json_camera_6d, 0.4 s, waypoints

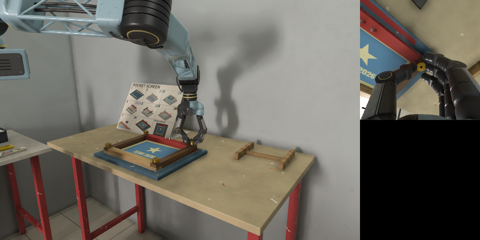R 52 85 1137, 5 97 24, 100 -4 -4, 19, tips 0 -19 174, 30 16 176, 0 24 179, -30 15 176. Camera 433, -2 -97 -25
{"arm": {"position": [0.052, 0.085, 1.137], "rotation": [0.028, -0.241, 0.970, 0.998, -0.042, -0.039], "gripper": 0.019, "thumb": [0.000, -0.019, 0.174], "index": [0.030, 0.016, 0.176], "middle": [0.000, 0.024, 0.179], "ring": [-0.030, 0.015, 0.176]}}

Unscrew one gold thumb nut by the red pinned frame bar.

{"arm": {"position": [0.054, 0.085, 1.135], "rotation": [-0.593, -0.187, 0.783, 0.804, -0.184, 0.565], "gripper": 0.005, "thumb": [0.000, -0.012, 0.172], "index": [0.030, 0.015, 0.176], "middle": [0.000, 0.013, 0.175], "ring": [-0.030, 0.013, 0.176]}}
